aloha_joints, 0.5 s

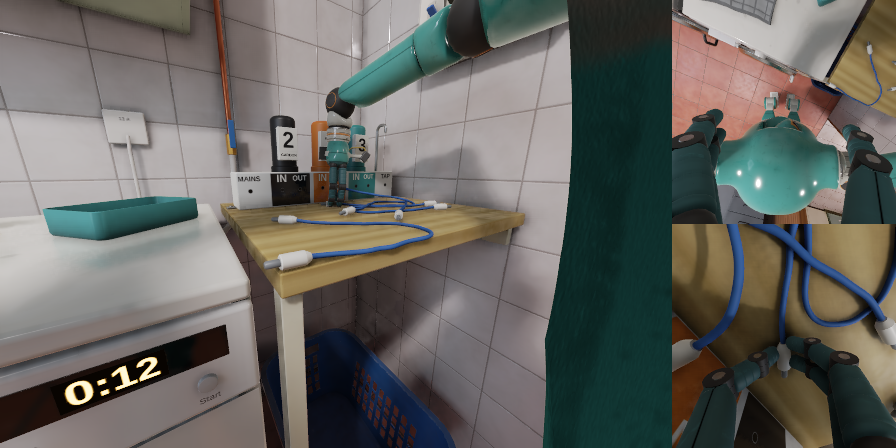R joints -50 125 58 66 122 -75 -140, 506 -542 867, 3 7 -100, -70 72 3, 7, tips 0 -13 144, 12 10 146, -12 12 146. L joints 167 43 -71 79 -40 115 -1, 304 -5 1259, 0 0 -100, 0 -100 0, 126, tips 0 75 145, 12 -74 147, -12 -74 147. Torso joints 374. Base. Camera 150 -74 947, 58 -78 -24, -80 -60 0
[2.911, 0.751, -1.234, 1.377, -0.696, 2.012, -0.016, 1.00, 0.000, 0.075, 0.145, 0.012, -0.074, 0.147, -0.012, -0.074, 0.147, -0.868, 2.183, 1.015, 1.153, 2.124, -1.304, -2.445, 0.06, 0.000, -0.013, 0.144, 0.012, 0.010, 0.146, -0.012, 0.012, 0.146, 0.374, 0.000, 0.000, 0.000]

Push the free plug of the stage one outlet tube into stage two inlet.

[2.911, 0.752, -1.234, 1.377, -0.696, 2.012, -0.016, 1.00, 0.000, 0.075, 0.145, 0.012, -0.074, 0.147, -0.012, -0.074, 0.147, -0.744, 2.173, 1.028, 1.151, 2.084, -1.423, -2.294, 0.00, 0.000, 0.016, 0.127, 0.012, -0.013, 0.133, -0.012, -0.012, 0.134, 0.374, 0.000, 0.000, 0.000]
